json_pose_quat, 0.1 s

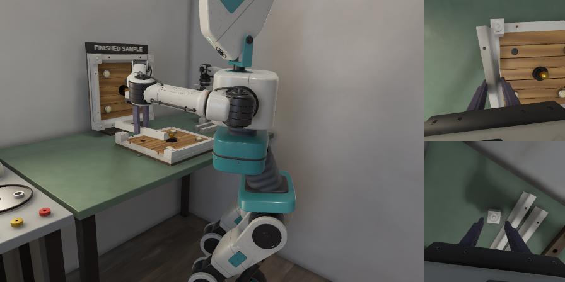R 314 -717 76, 0 1 -100, -99 15 0, 60. L 470 -90 115, 0 -1 -100, -39 -92 1, 37. Base. Camera 0 1104 476, 13 -94 -30, -99 -15 6
{"right": {"position": [0.314, -0.717, 0.076], "rotation": [0.005, -0.652, 0.758, 0.005], "gripper": 0.060}, "left": {"position": [0.470, -0.090, 0.115], "rotation": [0.004, 0.980, -0.200, 0.001], "gripper": 0.037}, "base": [0.000, 0.000, 0.000]}

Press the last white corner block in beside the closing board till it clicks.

{"right": {"position": [0.315, -0.723, 0.066], "rotation": [0.001, -0.659, 0.753, 0.001]}, "left": {"position": [0.462, -0.101, 0.093], "rotation": [0.003, 0.970, -0.244, 0.000], "gripper": 0.029}}
